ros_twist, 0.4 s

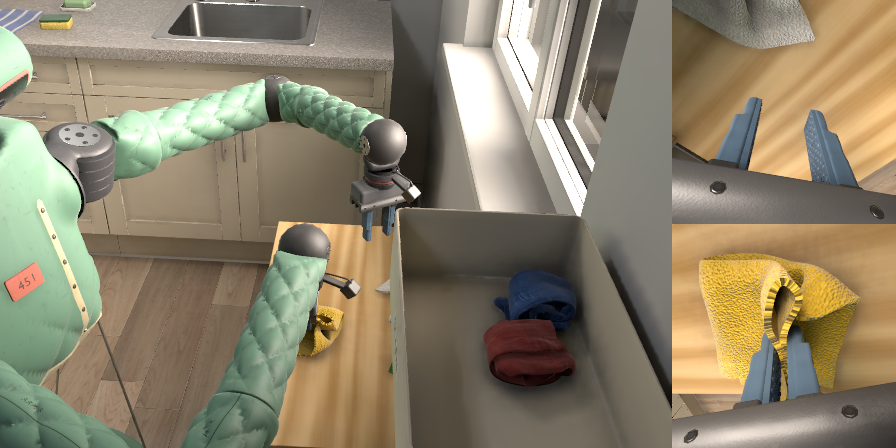R 577 174 46, -6 22 -97, 24 -94 -23, 7. L 651 406 117, 0 0 -100, -71 -70 0, 37. Camera 897 -751 933, -23 79 -56, 96 29 3

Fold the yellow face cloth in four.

right_twist: {linear: {x: 0.001, y: -0.013, z: -0.017}, angular: {x: 0.01, y: 0.00, z: 0.00}}
right_gripper: {position: 0.006}
left_twist: {linear: {x: 0.000, y: 0.000, z: 0.000}, angular: {x: 0.00, y: 0.00, z: 0.00}}
left_gripper: {position: 0.037}
